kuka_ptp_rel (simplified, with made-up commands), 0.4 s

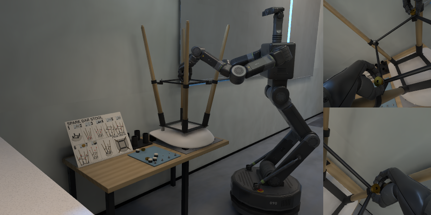R joints 69 9 -37 63 8 -97 52, 665 -175 1047, 0 -3 -100, 85 -52 2, 24, tips 13 29 124, 24 68 126, 6 68 125, -10 40 65, -21 39 59. L joints 65 21 -35 73 45 -85 1, 632 168 1047, -1 4 -100, -90 43 2, 24, tips 17 -29 124, 24 -67 125, 6 -68 125, -10 -40 63, -21 -39 57. Torso joints 344. Base. Camera 553 2115 1266, 12 -97 -21, -99 -13 0

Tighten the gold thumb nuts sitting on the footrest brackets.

R: PTP_REL {A1 -1.32, A2 7.87, A3 3.41, A4 2.23, A5 25.98, A6 13.60, A7 -41.06}
R: GRIP(32.3)
R: SET_thumb({thumb_x -0.4, thumb_y -3.1, thumb_z 0.1})
R: SET_index({index_x 0.1, index_y 3.0, index_z 0.1})
R: SET_middle({middle_x 0.0, middle_y 3.1, middle_z 0.3})
L: PTP_REL {A1 1.13, A2 -5.87, A3 -5.65, A4 1.68, A5 -24.78, A6 -13.37, A7 42.70}
L: GRIP(26.9)
L: SET_thumb({thumb_x 0.4, thumb_y 1.3, thumb_z 0.3})
L: SET_index({index_x 0.4, index_y -1.5, index_z 0.1})
L: SET_middle({middle_x 0.0, middle_y -1.2, middle_z 0.4})
